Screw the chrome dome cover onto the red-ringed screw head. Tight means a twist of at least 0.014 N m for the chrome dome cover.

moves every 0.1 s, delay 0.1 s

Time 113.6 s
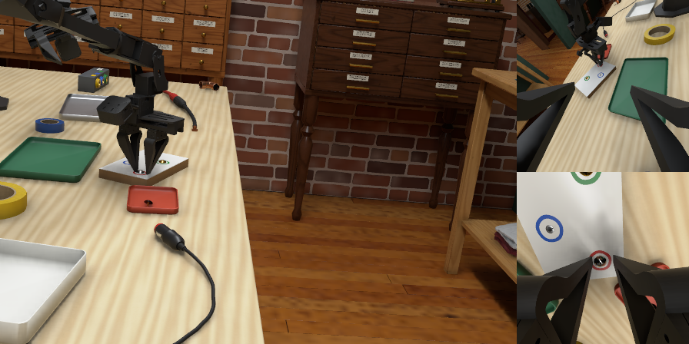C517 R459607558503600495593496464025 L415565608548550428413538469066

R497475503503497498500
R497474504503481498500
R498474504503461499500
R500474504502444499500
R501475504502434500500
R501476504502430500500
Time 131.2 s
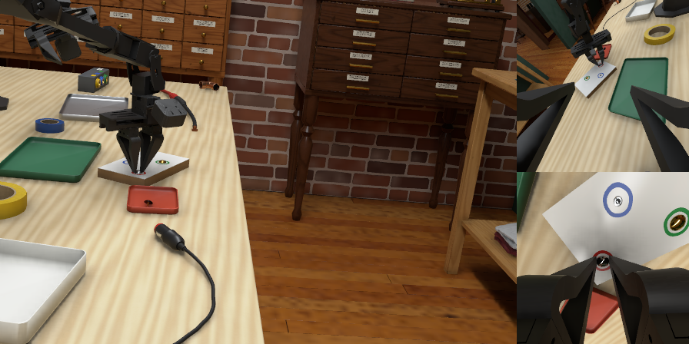C517 R458607559504600496572500570015 L415565608548550428413538469066

hold
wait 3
R500497500501509499500
R500497500501519499500
R501497500502533499500
R501497500502542498500
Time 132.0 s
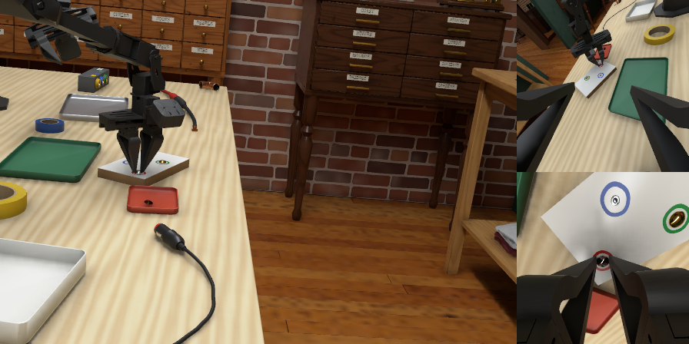C517 R458607559503600496579500561014 L415565608548550428413538469066

R501497500502548498500
R501497500502551498500
R501497500502551498500
R501497501502550498500
R502497501502540498500
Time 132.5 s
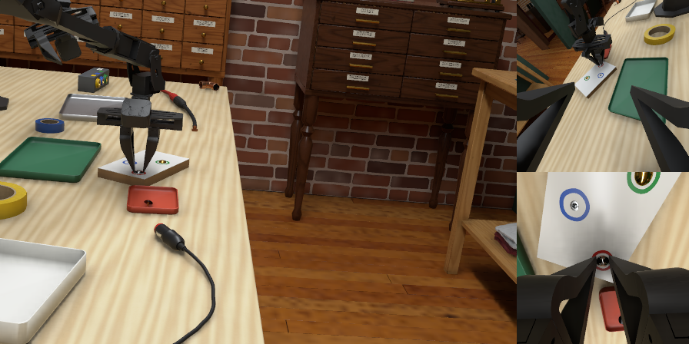C517 R458607559503600496600497498015 L415565608548550428413538469066

R502497501502529498500
hold
R502496501501508499500
R503489502502504498500
R503483502503503498510
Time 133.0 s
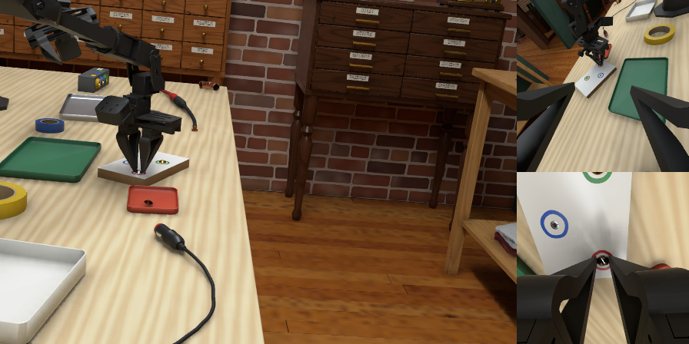C517 R458607559503600496594496467014 L415565608548550428413538469066

R504481503504502497500
R502481503504501498500
R501481504
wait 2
R502475505505501497540
R503470505505500497540
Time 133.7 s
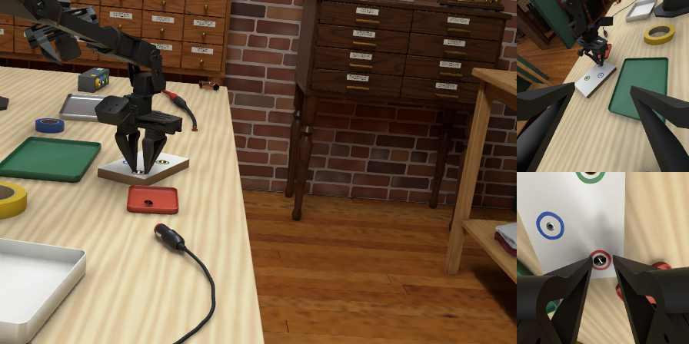C517 R458607558503600495593495465025 L415565608548550428413538469066

R501468505505494497540
R499468504505486497532
R496468504506473496500
R493470502507462495500
R492472502507454495500
